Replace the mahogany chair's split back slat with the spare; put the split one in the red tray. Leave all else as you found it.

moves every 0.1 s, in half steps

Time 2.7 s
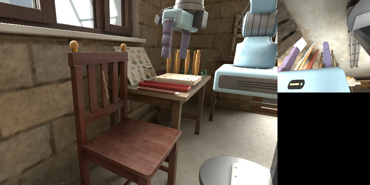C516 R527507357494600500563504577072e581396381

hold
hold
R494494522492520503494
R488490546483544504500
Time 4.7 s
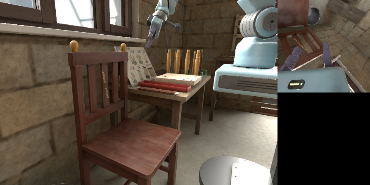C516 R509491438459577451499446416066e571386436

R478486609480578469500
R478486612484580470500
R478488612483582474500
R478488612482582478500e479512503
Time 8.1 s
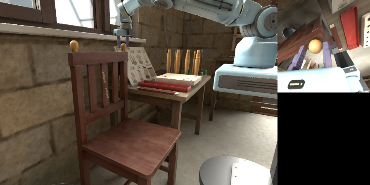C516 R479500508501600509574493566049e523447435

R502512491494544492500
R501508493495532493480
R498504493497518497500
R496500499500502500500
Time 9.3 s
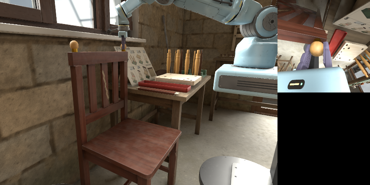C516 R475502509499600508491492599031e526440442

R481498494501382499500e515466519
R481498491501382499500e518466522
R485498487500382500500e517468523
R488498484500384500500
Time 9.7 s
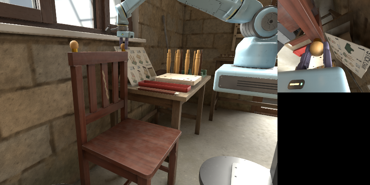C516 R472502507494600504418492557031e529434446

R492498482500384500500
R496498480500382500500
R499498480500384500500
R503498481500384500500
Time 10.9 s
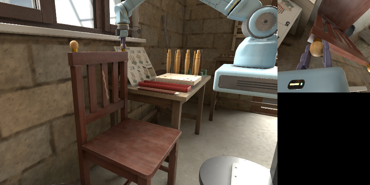C516 R476502500503600492540492409031e540422464

R516500512501386499500
R514500515501386499500
R511500518501386499500
R507500519501392499500
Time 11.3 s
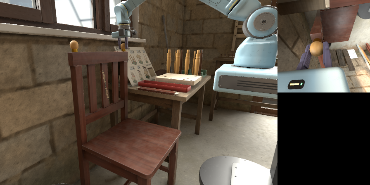C516 R479502503508600498595492470031e543421470

R504500517501410499500
R501500514501436499512
R502500510500466500500
R505500507500492500500
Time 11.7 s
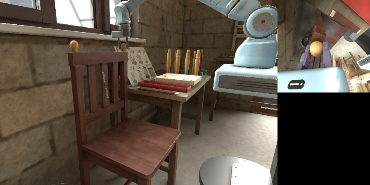C516 R479502505508600502598492520031e545421473

R507498501501522499500e497496489
R508498497500550500500
R505500488500580500500
R498502482500602500500
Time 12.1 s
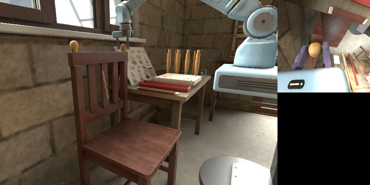C516 R480501504508600499599492486043e544420470

R492500479500612500500
R488498484499614501500
R484500485499616501500
R481502488500616500500e481510467
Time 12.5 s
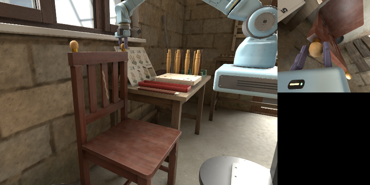C516 R478501500504600493555492417043e542421466

R480500493500616500500
R479500497500616500500
R480500504500614500500
R481500507500612500500
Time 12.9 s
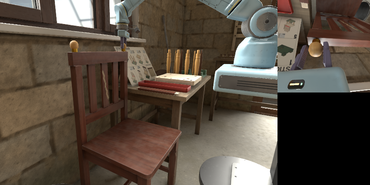C516 R474501500498600492471492405043e538423459

R482500508499612501500
R485500514499610501500
R488500516500610500500e480522471
R492500517500608500500e480524469
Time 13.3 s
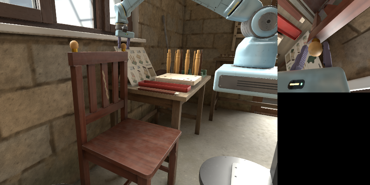C516 R470501502493600496410492457043e534427454

R495500517500612500500
R501500520500612500500
R504502520500614500500
R508502518500614503500
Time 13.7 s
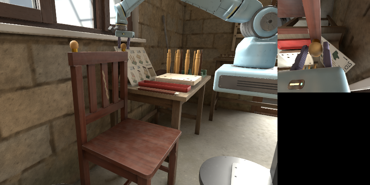C516 R470501506493600503408492538043e530432449

R514500518500616503500
R516500515500614500500e482536476
R518500510500616500500
R519502503499614501500
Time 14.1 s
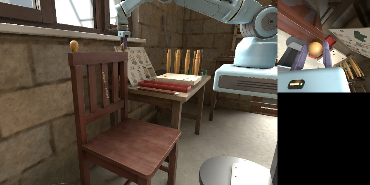C516 R473501510498600508470492595043e526439444

R523500502499614501500
R521500497500614500500
R518500492500614500500
R518502489500612500500
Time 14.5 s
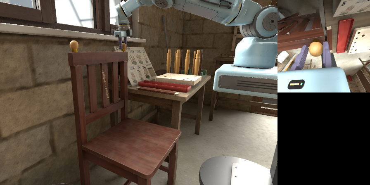C516 R478501509504600507552492585043e524445440

R513502488500594500500e489536485
R505500488501568501500e492526488
R501500493500538500500e498510496
R500500497500514500500
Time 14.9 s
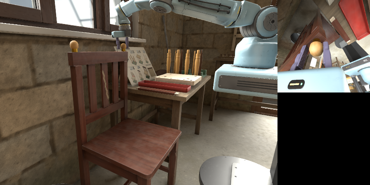C516 R479501507507600504588492547043e523450438

hold
hold
R499500499500500500484
R497500500500496500500
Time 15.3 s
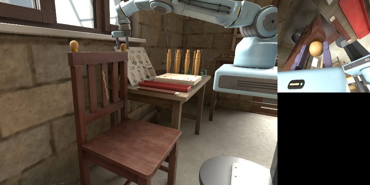C516 R479501507507600504589492545042e522451438

R496500502500476500500
R493500505500452500500
R491500508500422500492
R486500509500398500500
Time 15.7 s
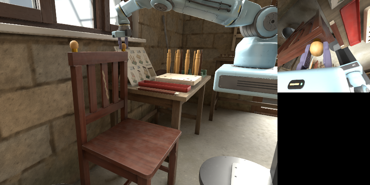C516 R478501508505600506569492572032e523447439

R485500508499386499500e511470512
R482500505500384497500
R482500500501386499500
R481500497500384500500
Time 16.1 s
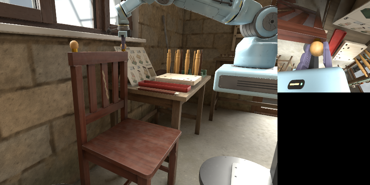C516 R475501509499600508491492599031e526440442

R481500494500382500500
R484500491500386500500
R485500487500386500500
R489500485500386500500e515474522
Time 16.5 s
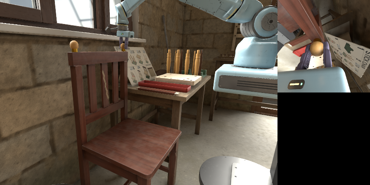C516 R472501507493600505418492557031e530432447

R492500482500384500500
R496500480501384499500
R500500482501386499500
R505500483500384497500
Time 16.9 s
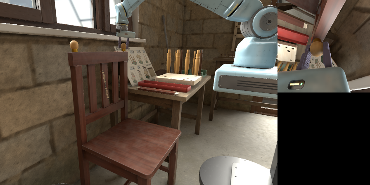C516 R471501504492600498404491475031e534427453

R509500484500386497500
R512500487500386497500
R515500489501384499500
R515500492501384499500e513490522
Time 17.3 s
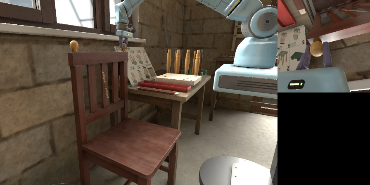C516 R473501501497600493457492410031e538423459

R517500496501386499500e511492521
R518500500501386499500e514492523
R517500505500386500500e514494523
R517500508500384500504
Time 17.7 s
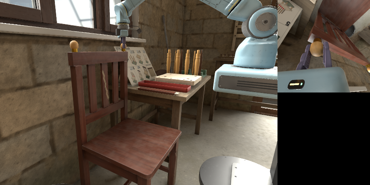C516 R477501500503600493540492409031e540422464

R515500510501386499500
R512500513501386499500
R509500516501386499500
R505500518500392497500
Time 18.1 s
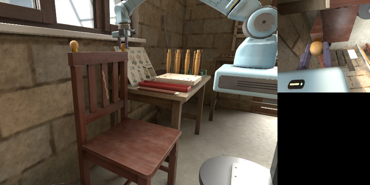C516 R479501503507600498595492470031e543421469

R502500515500412497500
R502500513501436499511
R503500508501466499500
R504500504499494499500
